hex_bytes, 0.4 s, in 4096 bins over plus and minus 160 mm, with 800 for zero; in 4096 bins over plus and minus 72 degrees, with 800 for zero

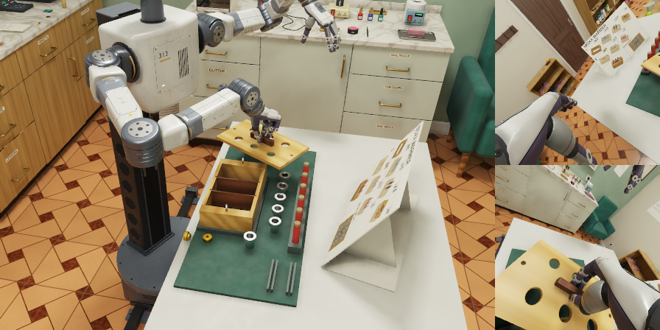R 60 804 1278, 0 100 0, 68 0 73, 9, tips 15 34 124, 24 58 126, 6 59 125, -10 41 57, -21 41 52. L 254 617 1590, 0 100 0, -78 0 62, 96, tips 15 12 123, 21 -106 124, 4 -106 125, -13 -107 122, -28 -104 102. Base. Camera 1810, 1 58 81, 100 -2 0

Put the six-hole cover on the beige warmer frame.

7535DB76D7FA8099CAFFF8008008008008008008008008007FF80D7F3800800800800800800800800800000800800800800800800800800800800800800800800800800800800
